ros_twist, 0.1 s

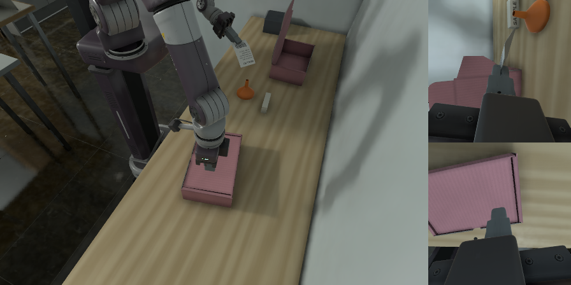R 397 -446 156, 0 0 -100, 7 -100 0, 0. L 344 183 153, 78 -51 -37, -29 22 -93, 0. Base. Camera 492 -773 714, -15 58 -80, 97 26 0

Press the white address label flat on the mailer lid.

right_twist: {linear: {x: 0.002, y: -0.004, z: -0.001}, angular: {x: 0.00, y: 0.00, z: 0.00}}
right_gripper: {position: 0.000}
left_twist: {linear: {x: 0.019, y: -0.227, z: 0.000}, angular: {x: -0.10, y: -0.04, z: -0.31}}
left_gripper: {position: 0.000}
cmd_vel: {linear: {x: 0.000, y: 0.000}, angular: {z: 0.00}}
